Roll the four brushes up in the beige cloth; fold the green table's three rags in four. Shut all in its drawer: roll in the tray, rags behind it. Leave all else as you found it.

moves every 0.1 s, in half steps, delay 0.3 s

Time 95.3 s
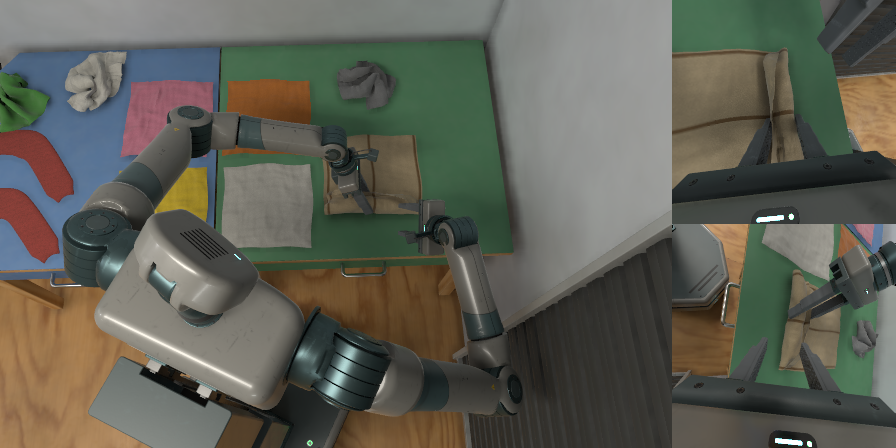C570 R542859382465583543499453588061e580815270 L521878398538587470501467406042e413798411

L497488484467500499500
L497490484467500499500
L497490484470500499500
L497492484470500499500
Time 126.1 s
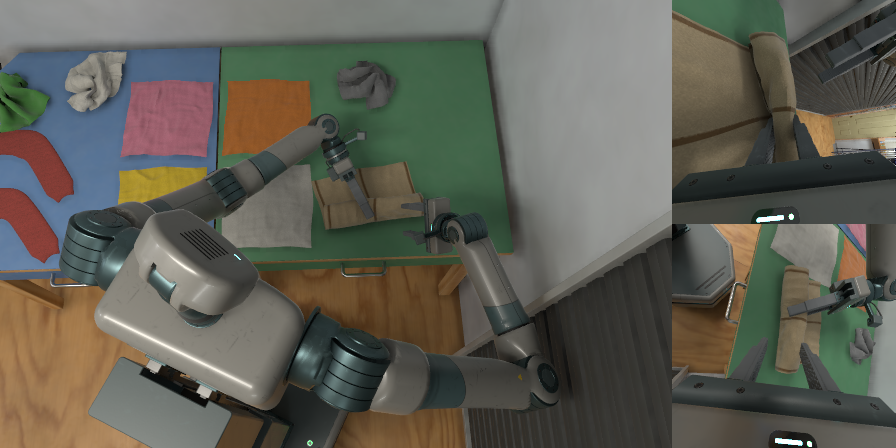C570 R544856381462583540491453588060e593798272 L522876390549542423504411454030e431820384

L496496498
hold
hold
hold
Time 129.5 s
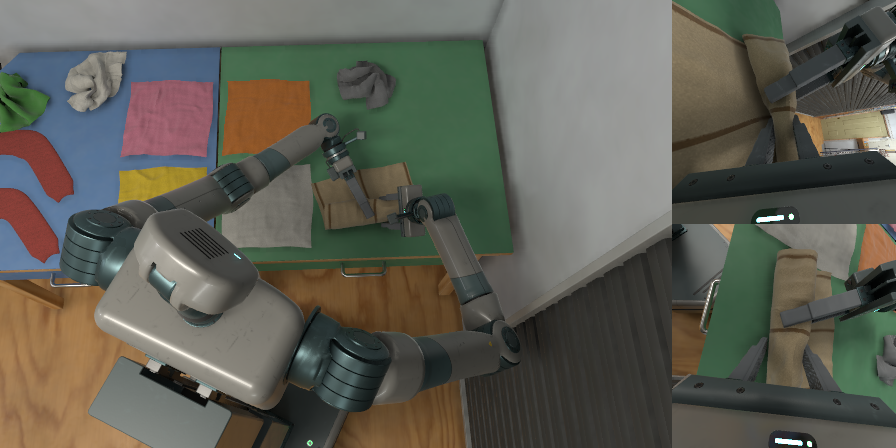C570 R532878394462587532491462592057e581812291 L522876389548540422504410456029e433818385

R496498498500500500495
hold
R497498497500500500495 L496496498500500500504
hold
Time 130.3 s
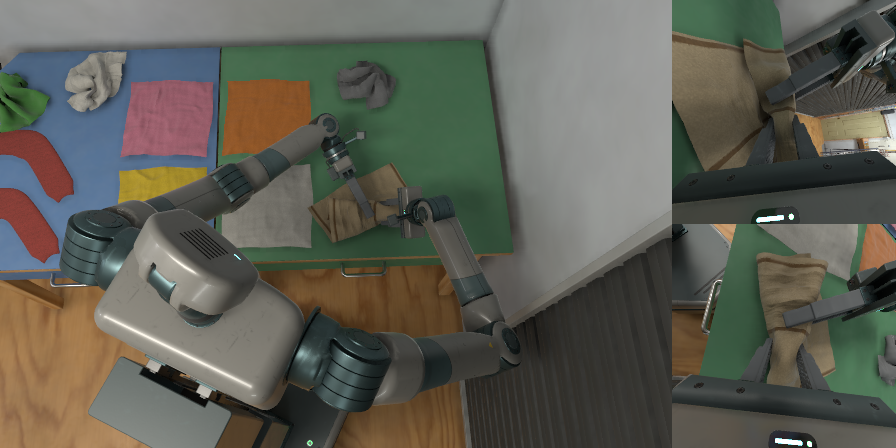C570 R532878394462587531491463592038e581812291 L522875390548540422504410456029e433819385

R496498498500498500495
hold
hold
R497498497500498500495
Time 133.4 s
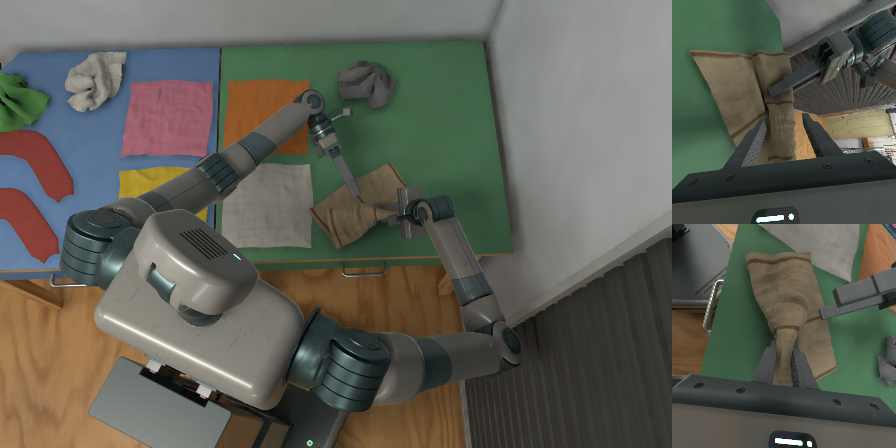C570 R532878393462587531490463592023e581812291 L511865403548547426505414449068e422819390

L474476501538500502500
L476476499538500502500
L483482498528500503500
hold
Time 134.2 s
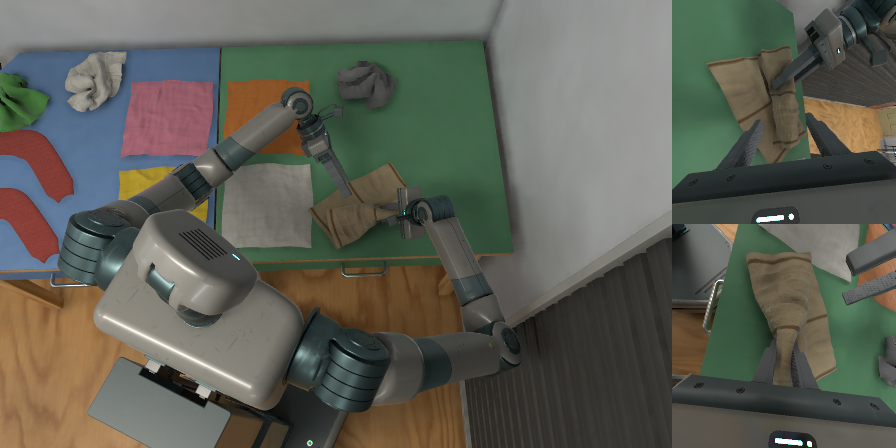C570 R532878393463587531490463592023e581812291 L505859403546570446508436424080e407824388

L483498496512500508494
L471500493525500518500
L460502489536498525494
L457504489537498526500
L458506491536498525494
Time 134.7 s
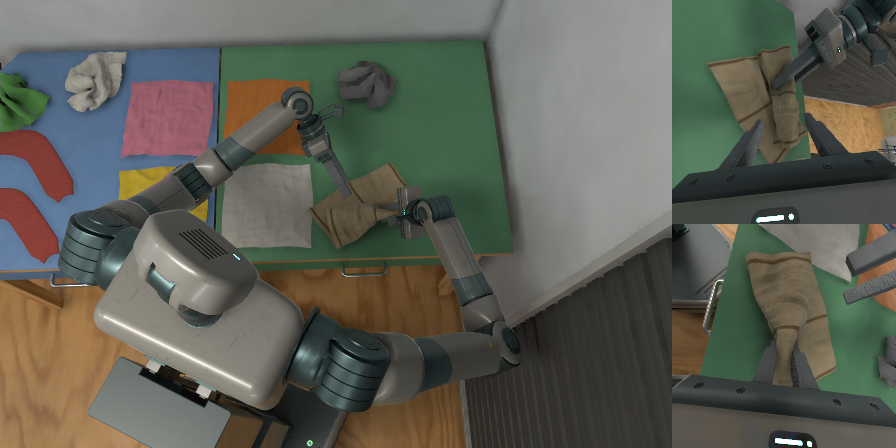C570 R532878393462587531490463592023e581812291 L504860403544575450510440420074e406824388

L463508490535498523500
L464512491532498523494
L467514489529498520500
L468514490527498519494
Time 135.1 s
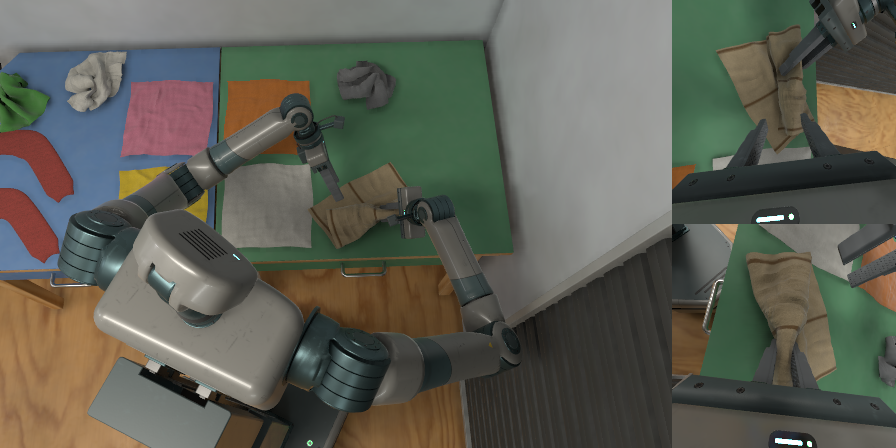C570 R532878393463587531490463592023e581812291 L498860402534588466518459411062e401825388

L471516490525498518500
L474518491524498516494e492494512
L477520491522498513500e488486520
L478520492519498513494e490488519
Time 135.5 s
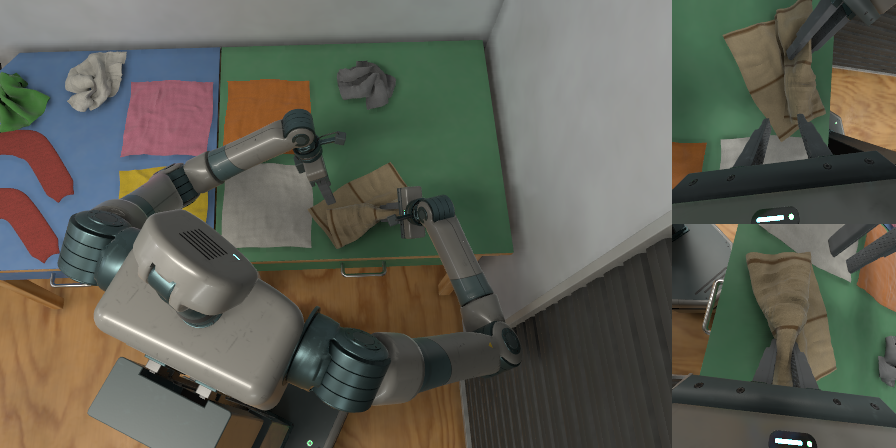C570 R532878393463587531490463592023e581812291 L492863400522596484523479405050e400825388

L482520491516498510500e495494507
L484522490513498510494
L487524490511498507500
L489526491509498505494
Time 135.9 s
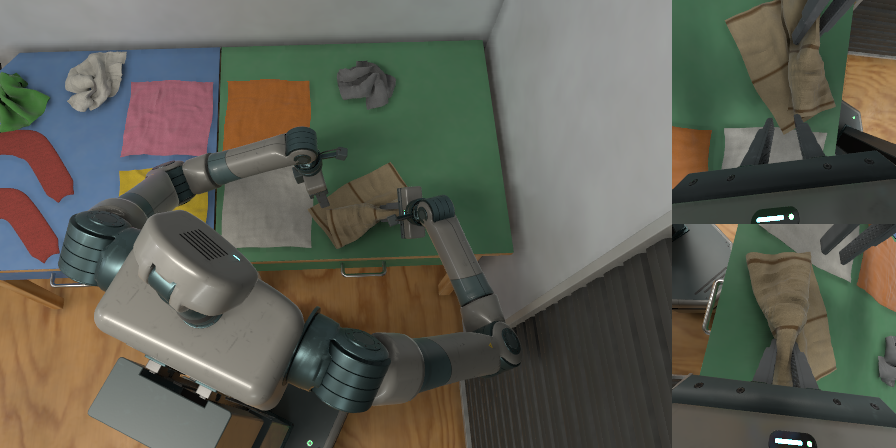C570 R532878393463587531490463592023e581812291 L489867399514599496526492404038e398824390

L494528492
L495534491504498502494
L498540491501496502500
L499544490501494502494
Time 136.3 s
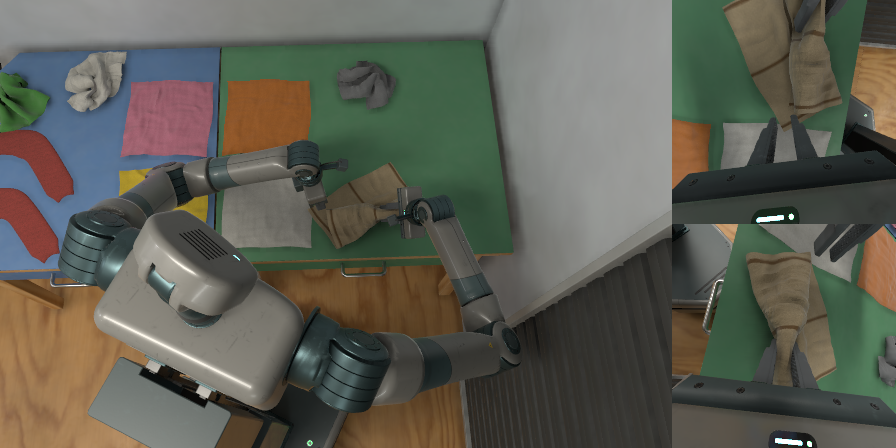C570 R532878393463587531490463592023e581812291 L487871397511599502527499404026e397825389

L501544492500494500500
L501536494500496500495
L497526497
L499518498500500500497
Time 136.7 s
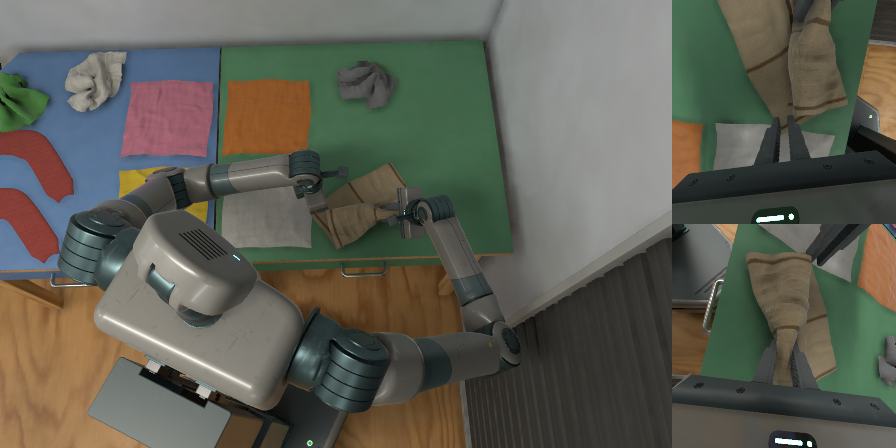C570 R532878393463587531490463592023e581812291 L487879396510599503530500404014e397827386

L497512500
hold
hold
hold
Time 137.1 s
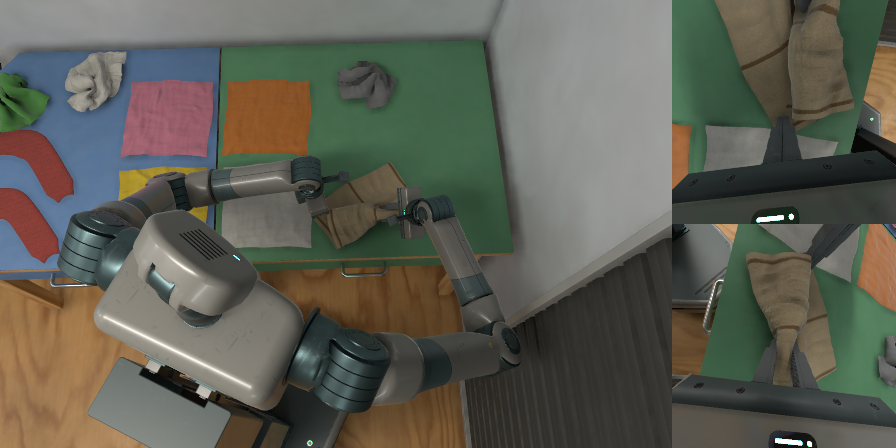C570 R532878393463587531490463592023e581812291 L487882396510600503530500405000e397828384

L499502508502506499500
L500502518502510499500
L501502526500516500500
L500502528499518498500
L502502527500518500500
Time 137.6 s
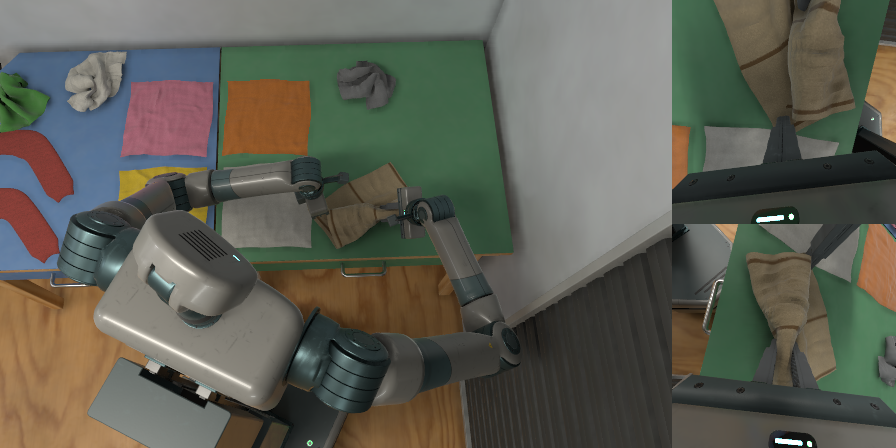C570 R532878393463587531490463592023e581812291 L487882397510599503528500404000e397827385

L502502530500518500500
L503502529500518500500
L503502529500518500500
L505502527502518499500
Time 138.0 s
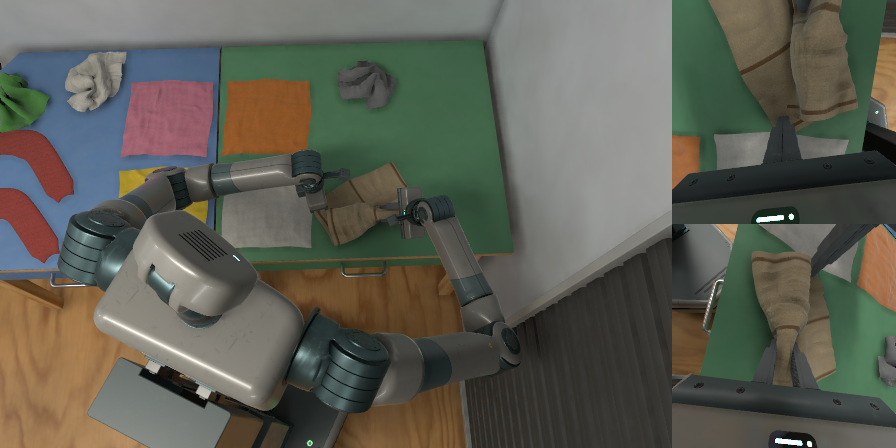C570 R532878393463587531490463592023e581812291 L488882401510599502518500402000e397825389

L505502527502518499500
L505502527502518499500
L506502529500518500500
L510504531500522500500
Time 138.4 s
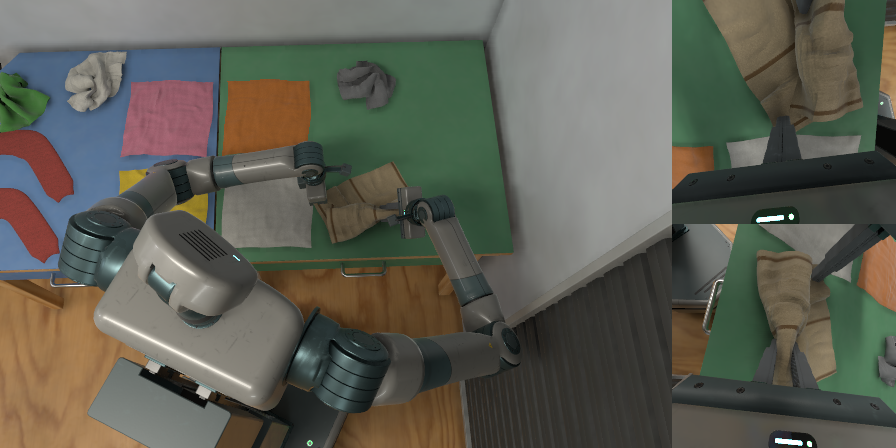C570 R532878393463587531490463592023e581812291 L489882405510599501509500400000e398822392

L513504534500524500500
L511502532500522500500
L510502528500518500500
L505498519500512500500
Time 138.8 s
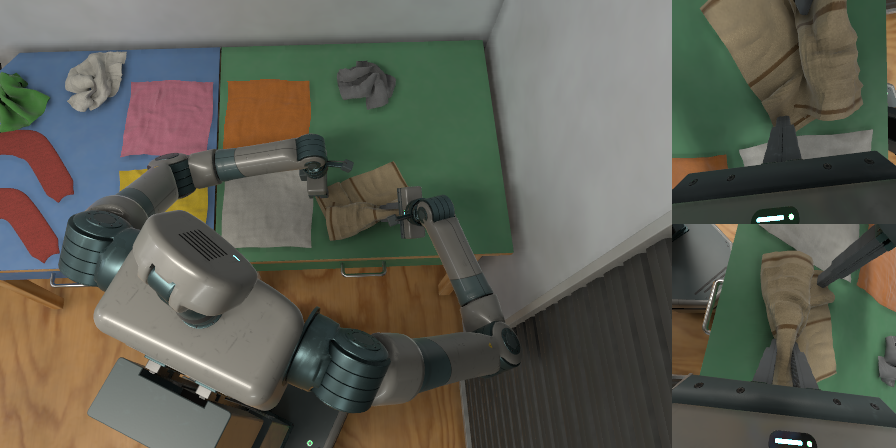C570 R532878393463587531490463592023e581812291 L491882410510599500498500400000e401819395

R499500498500500500500 L502494509
L500484503
L497476500502500499510
L499470498
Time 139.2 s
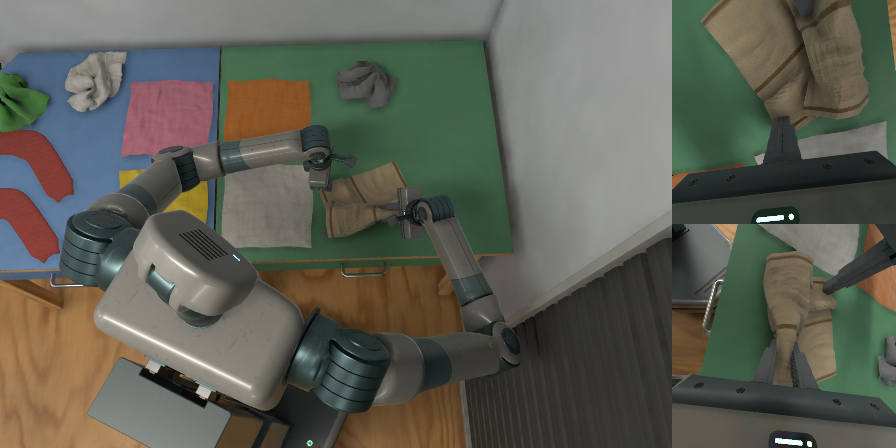C570 R532878393463587531490463592023e581812291 L493882414510599498488499401000e403817397

L499472496501498494520
L502470493501494492500
L504468492500492487510
L508466488500488484500
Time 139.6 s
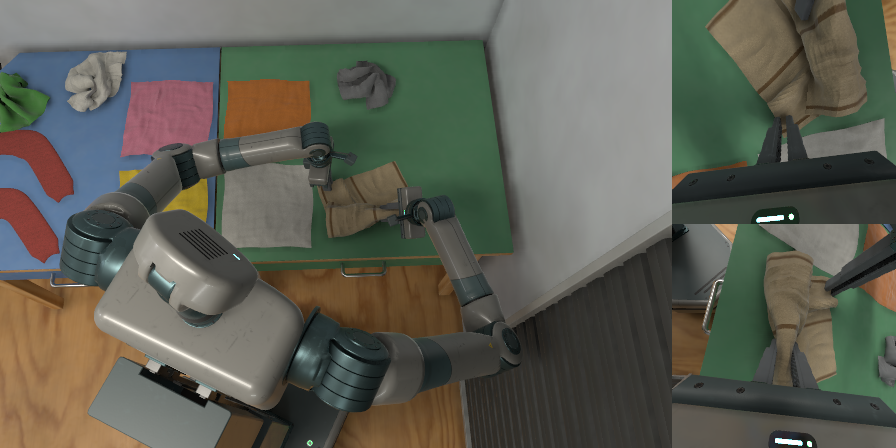C570 R532878393462587531491463592023e581812291 L493878414511599499488500401020e402816398

L508466485499486480510
L512464480498482476500
L512460480500480472510
L515460477500478469500
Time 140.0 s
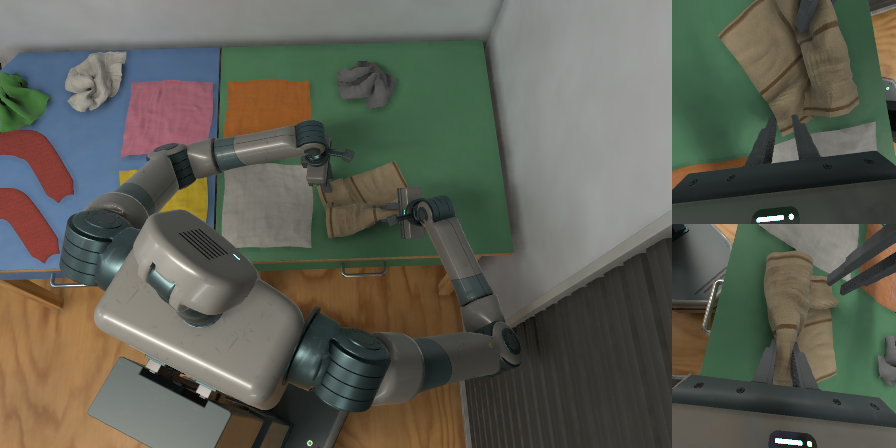C570 R532878393462587531491463592023e581812291 L494874413518598499493501400040e398818397

L515460477500478469500
L510472481499484477500
hold
L502492496
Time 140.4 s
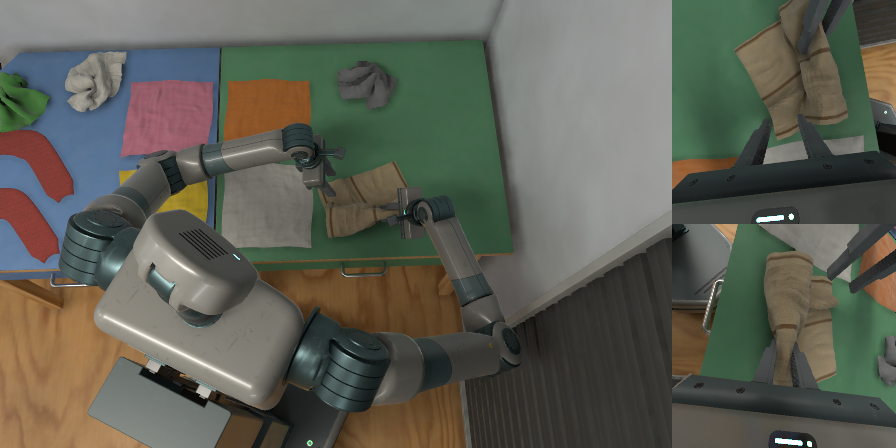C570 R532878393462587531491463592023e581812291 L497867409535594503506501400050e391822393

hold
hold
hold
hold
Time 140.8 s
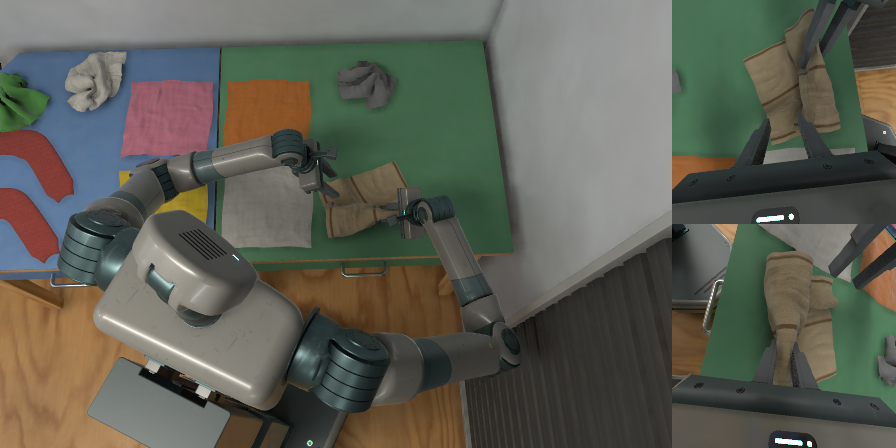C570 R532878393462587531491463592023e581812291 L497865408540592504510500400050e389823391

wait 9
R498498501492500499500 L501498494
R498498501480500498500 L505496491
R497498503472500497500 L507494486
R498498501468500496505 L510494487
R498498501468500496500 L511492485
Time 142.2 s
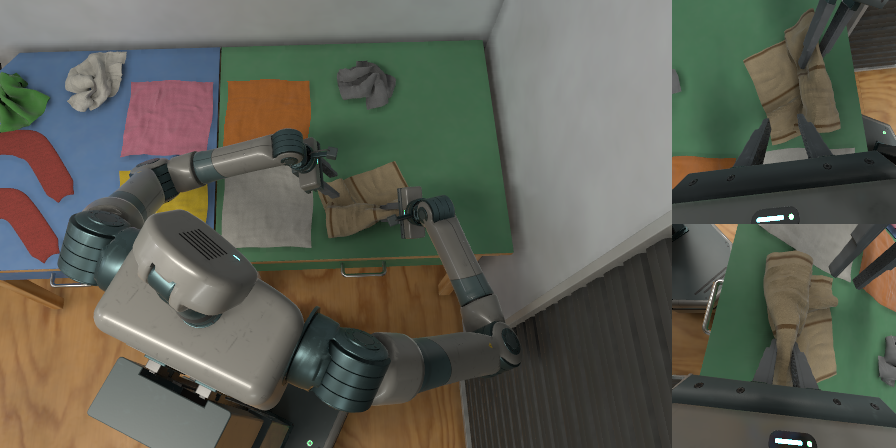C570 R532878393463588528491466594022e580812293 L498865407540592504510500400050e389823391

R498498501468500496505 L513492484
R498498501466500497505 L513492484
R497498500465500495500 L516494484
R497500500465500495500 L517494486
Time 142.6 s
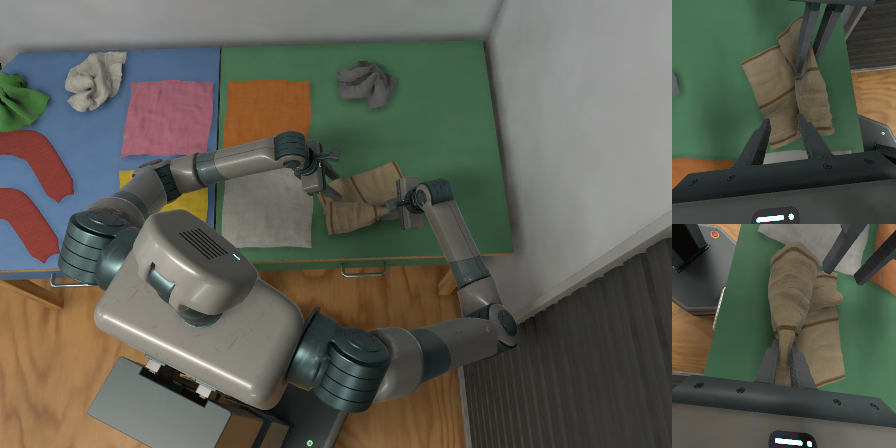C570 R532878394464592514490482598018e578810304 L500864405540592504510500400050e391824390

R497500500464500494505 L520494486
R499500498462500495500 L520492486
R497502497462500495500 L521492485
R497502497462500495500 L520492486
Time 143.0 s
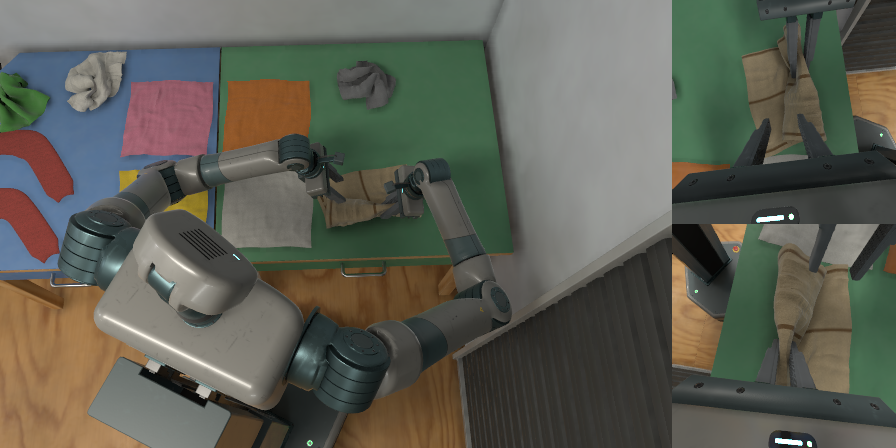C570 R532878394466594495490501599018e574807317 L502863403540592504510500400050e394824390

R497504497462500495500 L518494485500500497503
R497504497463500497500 L517494486
R497504497463500497500 L516494484
R497504497463500497500 L514492486500500500500
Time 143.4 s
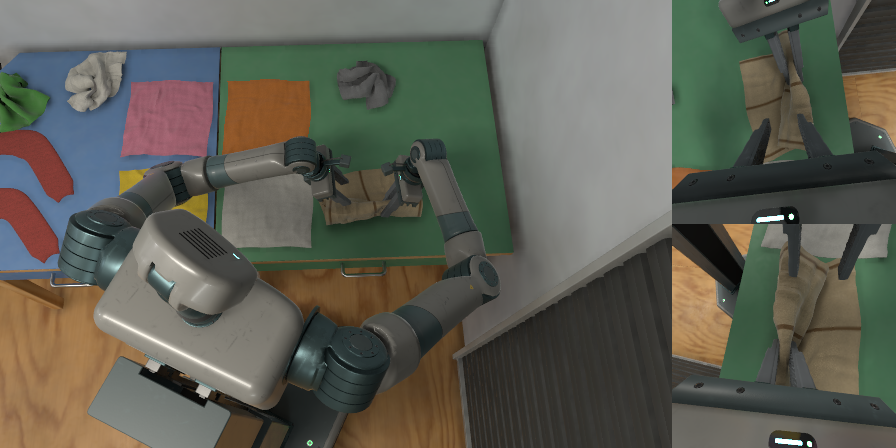C570 R531878395468592476490522597017e568804330 L506862401540592504510500400050e398824389

R499506496465500495500 L514492486
R498506494475500495500
L505498493500500500503
L500498497
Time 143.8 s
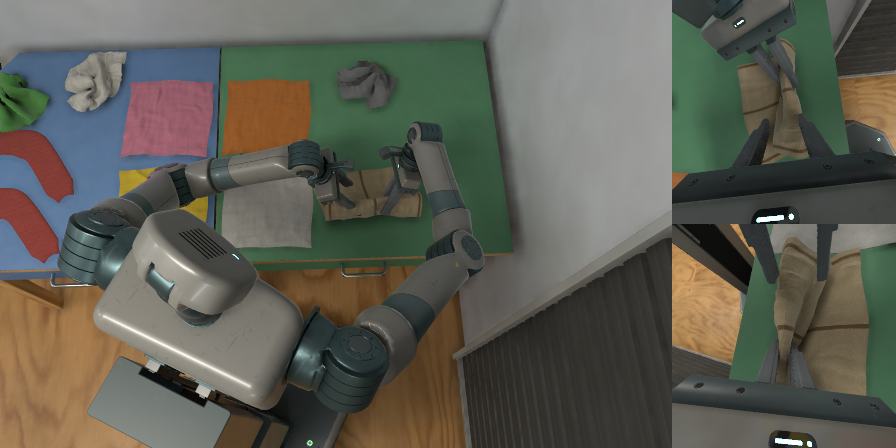C570 R532877395469585457491542590017e558800343 L509862399541591504510500400053e400825389

hold
hold
hold
hold
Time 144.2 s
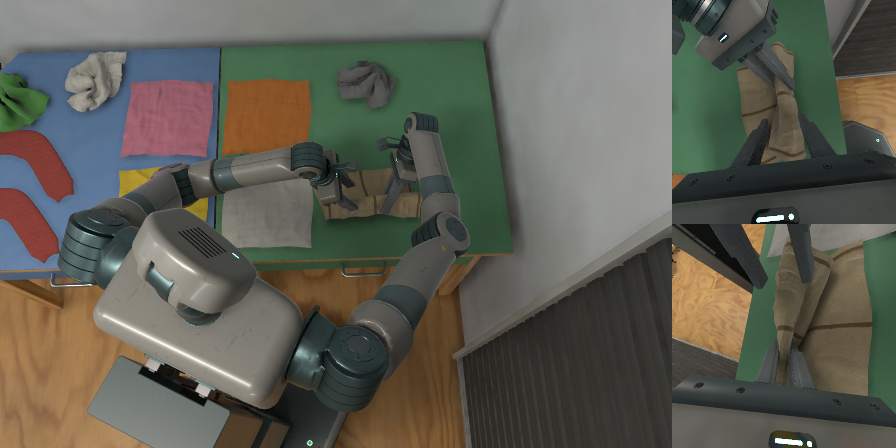C570 R531877396471582450492550586017e554799347 L510861398541591504510500400056e401825389

hold
hold
hold
L502500499
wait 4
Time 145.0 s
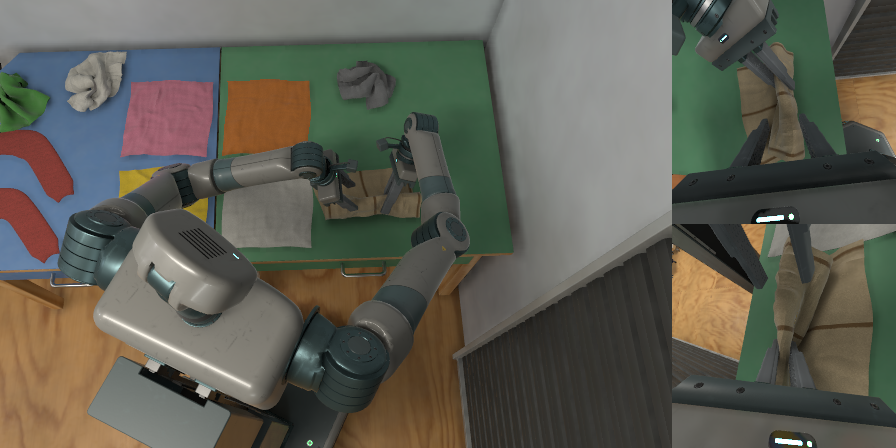C570 R531877396471582450492550586017e554799347 L510861398541591504510500400056e401825389

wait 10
R498506494498500501508
R498504494498500501515
R497500497
R497494500
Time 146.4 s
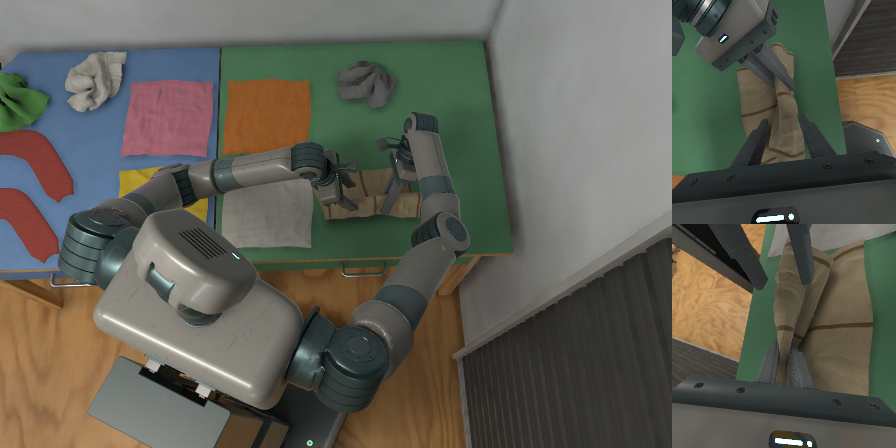C570 R531877396471582450492550586018e554799347 L510861398541591504510500400056e401825389

R499484506
R501480510502500499505
R504476515
R507472518500500500503
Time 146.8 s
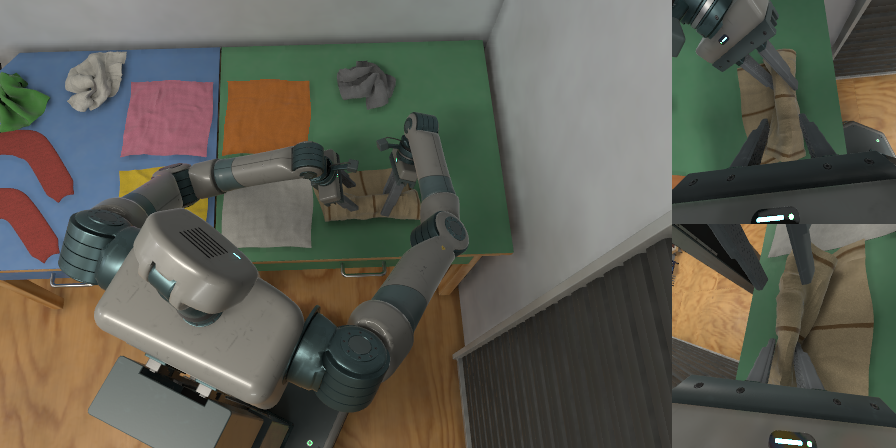C570 R531877396470581449492551586032e554798347 L510861398541591504510500400056e401825389

R510470518
R510468515501500502505
R510466512506500501500
R512466508508500501505
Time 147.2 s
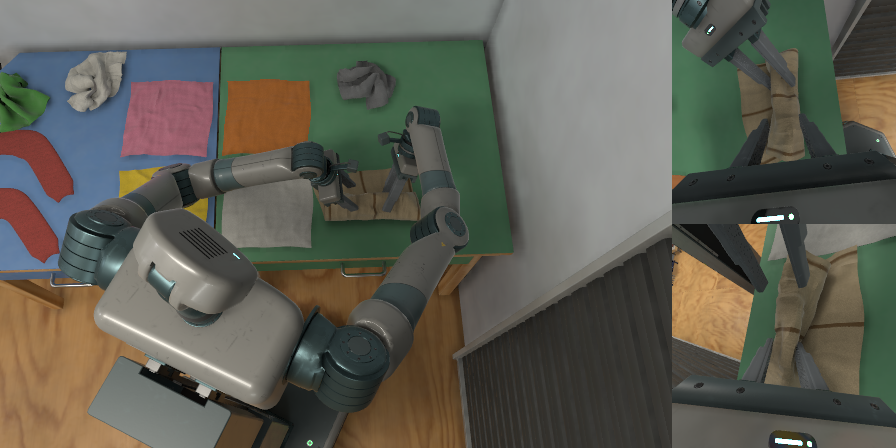C570 R533873399471581450492550586040e553795350 L510861398541591504510500400056e401825389

R512466505516500500500
R515464506523500502505
R517462504531500503500
R520460502538500505505
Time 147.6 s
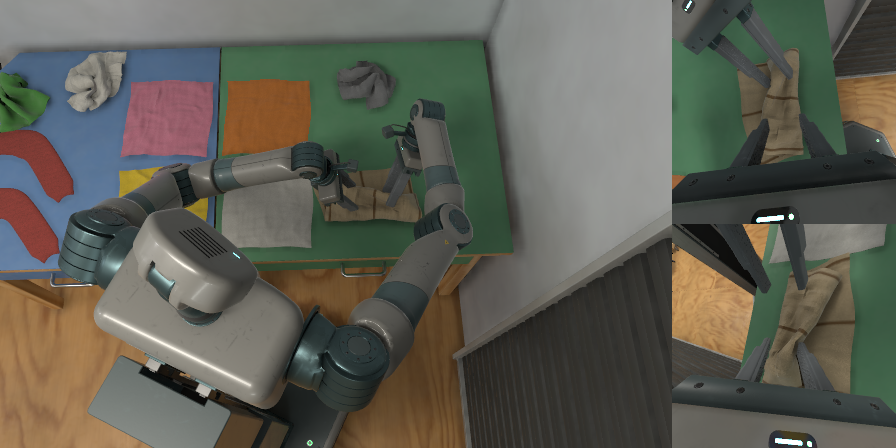C570 R535868401470583453492547588050e557794349 L510861398541591504510500400056e401825389

R520458502544500505500
R518460500544500505500
R513468500532500504500
hold
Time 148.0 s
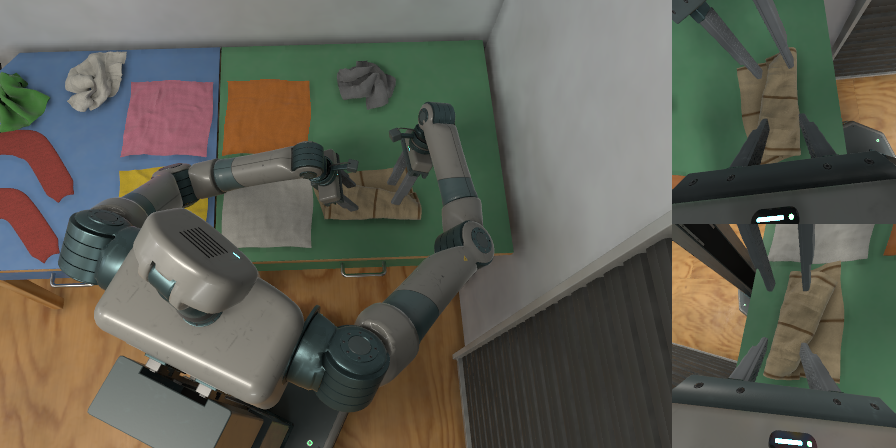C570 R538861402469590471491528596060e569795337 L510861398541591504510500400056e401825389

hold
hold
hold
hold
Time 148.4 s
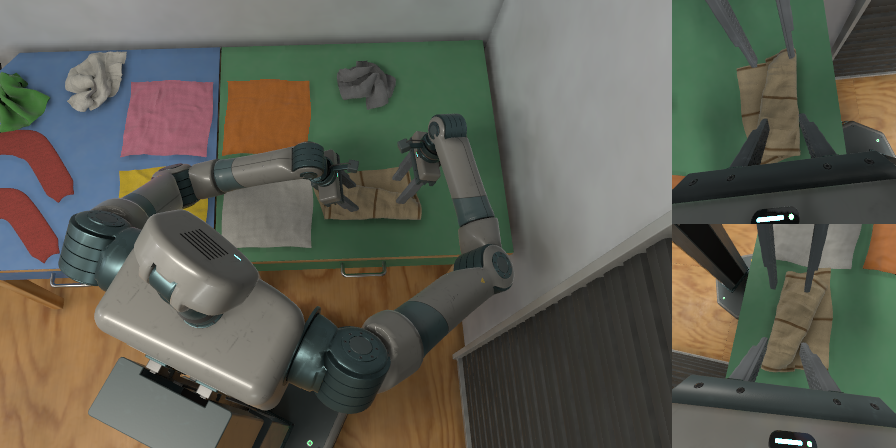C570 R540858402467593484490514599060e575796329 L510861398541591504510500400056e401825389

L516512507508510501528
L531528516516520500540
R499498498 L542542519518524500540
L541544518516520500518
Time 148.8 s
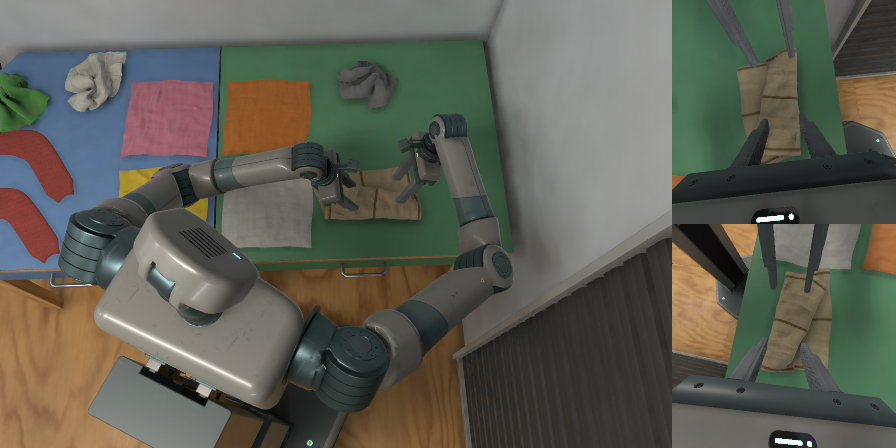C570 R540858402467593484490514599060e575796329 L510862398541591504509501400068e402825389

L534544513510512499500
L529540510
L524540504
L520538502
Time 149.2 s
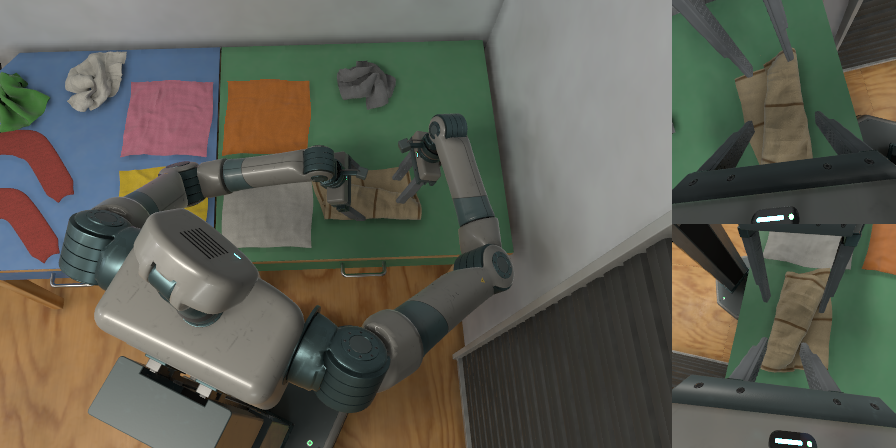C570 R540858402467593484490514599060e575796329 L517869401541591507497509400114e406824389

L515538503
L511536501
L506524501
L502512499
